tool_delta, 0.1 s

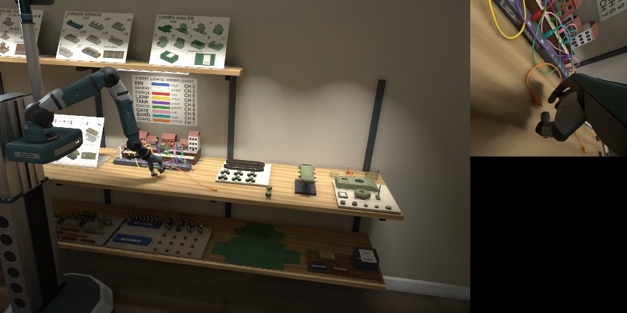R -384 794 1807, 30 94 -17, 52 -1 85, 12, tips 17 28 106, 18 66 108, 6 43 74. Base. Camera 822, 1 35 94, 100 -4 0

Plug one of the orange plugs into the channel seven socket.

R508512504496491490501t500500500i500500500m500500500 B500500500
